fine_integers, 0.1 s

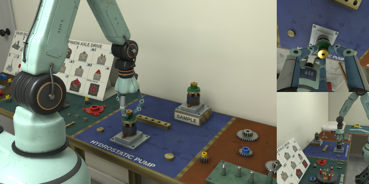R 334 -35 127, 1 -1 -100, -21 -98 0, 36, tips 0 -26 147, 22 13 147, -22 13 146. Base. Camera -508 -736 657, 73 57 -38, 60 -80 -3
33431,-3482,12676,31172,-3385,154,3552,0,-2584,14695,2217,1312,14695,-2220,1292,14649,0,0,0

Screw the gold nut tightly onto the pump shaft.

33432,-3503,12687,31158,3716,172,3582,0,-2649,14619,2298,1386,14633,-2172,1320,14668,-11,-9,0
